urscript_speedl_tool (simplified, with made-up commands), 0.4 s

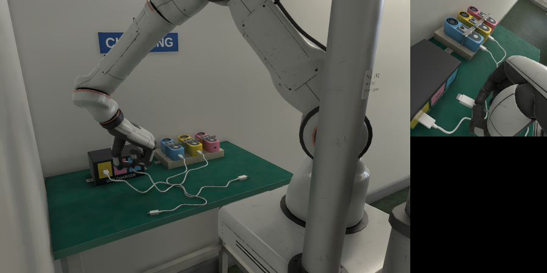R -238 385 836, -20 98 9, 80 11 59, 0, tips 24 55 155, 26 75 157, 9 62 100, -14 58 89, -30 56 80. Base. Camera 460, 0 31 95, 100 1 0

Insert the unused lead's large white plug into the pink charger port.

speedl(in_tool([0.022, -0.019, 0.072, 0.02, -0.08, 0.28]), a=5)
rq_move(255)
set_thumb([0.000, 0.000, 0.000])
set_index([0.000, 0.000, 0.000])
set_middle([0.000, 0.000, 0.000])
set_ring([0.000, 0.000, 0.000])
set_little([0.000, 0.000, 0.000])
set_base([0.000, 0.000, 0.000])
